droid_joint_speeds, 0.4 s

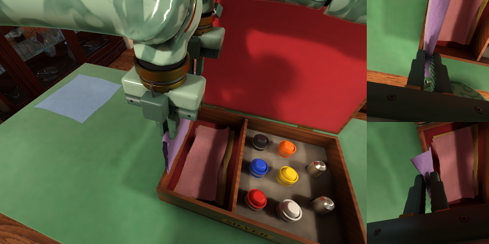R joints 122 16 -102 77 -105 107 -131, 566 -75 227, 1 -1 -100, -42 -91 0, 9. L joints 125 14 -94 109 143 -103 101, 395 -1 230, 2 1 -100, -42 -91 -1, 10. Torso joints 237. Base. Head -6 49. Camera 188 -9 489, 66 -6 -75, -10 -100 0

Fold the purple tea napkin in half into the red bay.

[0.00, -0.01, 0.00, -0.01, 0.00, 0.00, 0.00, 0.95, 0.00, 0.01, 0.00, 0.00, 0.00, 0.00, 0.00, 0.94, 0.000, -0.030, -0.069, 0.000, 0.00, 0.00]
